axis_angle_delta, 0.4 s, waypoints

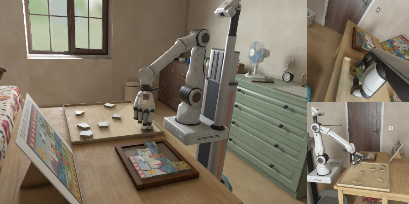R 428 166 16, 2 2 -100, 40 92 3, 23, tips 24 36 155, 24 99 157, 9 62 99, -14 57 89, -30 56 80. Base. Camera 939 1238 529, -43 -86 -30, -90 43 7

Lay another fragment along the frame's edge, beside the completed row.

position: 0.0 0.0 2.0; rotation: 0.95 -0.31 -0.09 0.1; gripper: 0.8; thumb: 0.1 1.1 -0.3; index: 0.2 -1.1 -0.4; middle: 0.0 0.0 -0.6; ring: 0.0 0.1 -0.5; little: 0.0 0.1 -0.4
